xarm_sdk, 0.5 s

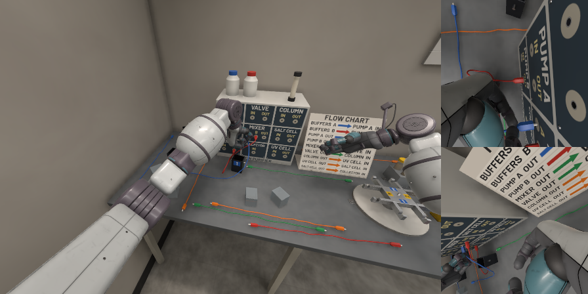R 721 -450 1043, 3 99 -16, 56 -15 -81, 7, tips 24 39 133, 27 77 135, 8 55 93. L 905 -197 959, 26 -82 -50, -1 -52 85, 0, tips 24 -47 134, 28 -64 136, 9 -55 82. Base. Camera 221 -6 1414, 82 -6 -58, -7 -100 0
right.set_servo_cartesian([720.5, -450.1, 1043.4, -101.3, -34.0, 4.8])
right.set_gripper_position(47)
right.move_thumb(24.4, 38.9, 133.5)
right.move_index(26.7, 77.1, 135.3)
right.move_middle(8.2, 54.6, 93.1)
left.set_servo_cartesian([905.3, -197.0, 959.0, 120.6, -8.3, 12.9])
left.set_gripper_position(0)
left.move_thumb(23.8, -47.4, 134.3)
left.move_index(27.7, -64.2, 135.9)
left.move_middle(8.9, -54.8, 82.3)
base.move(0.0, 0.0, 0.0)

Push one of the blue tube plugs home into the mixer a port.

right.set_servo_cartesian([720.9, -450.1, 1043.0, -101.3, -34.0, 4.8])
right.set_gripper_position(44)
right.move_thumb(24.5, 38.9, 133.4)
right.move_index(26.6, 77.2, 135.3)
right.move_middle(8.1, 54.6, 93.1)
left.set_servo_cartesian([908.2, -194.9, 961.7, 120.5, -8.3, 12.9])
left.move_thumb(25.1, -57.4, 128.8)
left.move_index(29.5, -55.1, 130.4)
left.move_middle(8.9, -54.8, 85.3)
base.move(0.2, -0.1, 0.0)
